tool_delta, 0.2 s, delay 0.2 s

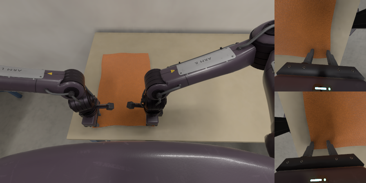R 60 616 201, 0 100 1, 1 -1 100, 43. L -191 615 196, 0 100 0, -1 0 -100, 42. Base. Head 0 60. Camera 831, 0 87 50, 100 0 0

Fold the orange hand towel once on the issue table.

R500500504500500500495 L500500505500500500496 B500500500 E499500
